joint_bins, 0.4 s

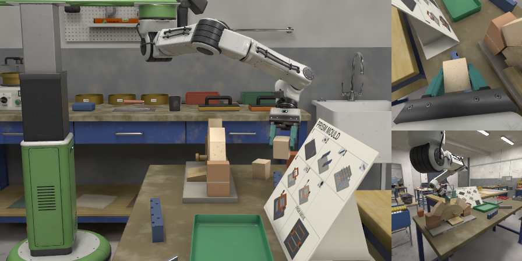R joints 73 97 -115 87 -113 92 132, 692 -405 973, -27 -59 -76, -91 42 0, 52. Torso joints 473. Base. Camera 244 -1806 1287, 12 98 -18, 99 -13 0

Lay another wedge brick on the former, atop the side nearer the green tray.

185 158 150 204 144 104 106 115 129 128 128 128
